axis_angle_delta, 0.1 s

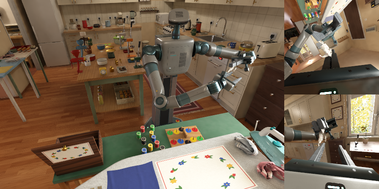R 472 270 1142, -34 94 0, 91 33 -26, 59. L 465 218 1230, 36 -93 0, 90 34 26, 2. Base. Camera 1242 -607 1633, -82 21 -54, 27 96 -3

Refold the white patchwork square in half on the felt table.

right position: -1.4 -0.3 0.7; rotation: 0.36 -0.93 0.00 11.2
left position: 0.3 0.1 0.8; rotation: -0.35 0.93 -0.05 10.9; gripper: 0.0
base: 0.0 0.0 0.0
